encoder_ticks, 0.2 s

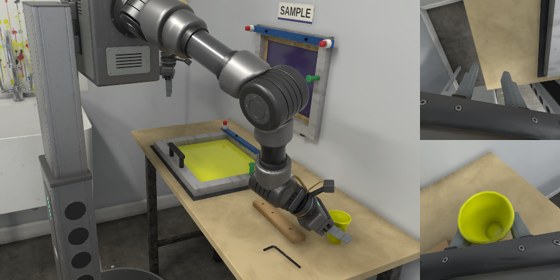R joints 45 69 -119 90 38 -45 -76, 440 -610 28, 72 -39 -58, -48 -88 0, 50. L joints 90 53 -110 124 -73 -12 129, 400 340 171, 0 0 -100, -50 -87 0, 40. Torso joints 878. Base. Camera -285 -1127 602, 49 79 -37, 86 -51 3
2557,2829,689,3076,2478,1541,1186,50,3067,2656,796,3461,1216,1914,3516,40,878,0,0,2048

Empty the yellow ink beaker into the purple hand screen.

2553,2826,688,3071,2490,1541,1182,90,3067,2656,796,3461,1216,1915,3516,40,878,0,0,2048
